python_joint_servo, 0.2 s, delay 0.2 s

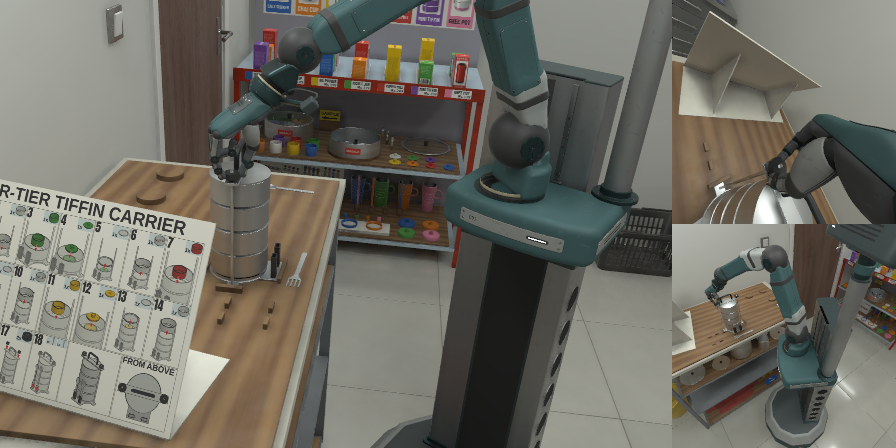R joints 38 13 108 21 -9, 503 -333 1147, -4 -8 -100, 86 -52 1, 10, tips 13 29 124, 15 64 125, 6 44 67. Torso joints 701. Base. Camera 1325 459 1620, -74 -51 -45, -59 80 6
arm.servo_j([0.663, 0.235, 1.879, 0.367, -0.150])
arm.gripper.move(0.010)
arm.move_thumb(0.013, 0.029, 0.124)
arm.move_index(0.015, 0.064, 0.125)
arm.move_middle(0.006, 0.044, 0.067)
torso.move(0.701)
base.move(0.000, 0.000, 0.000)

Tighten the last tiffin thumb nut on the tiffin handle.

arm.servo_j([0.708, 0.191, 1.989, 0.241, 0.524])
arm.gripper.move(0.000)
arm.move_thumb(0.017, 0.044, 0.120)
arm.move_index(0.018, 0.049, 0.120)
arm.move_middle(0.006, 0.044, 0.064)
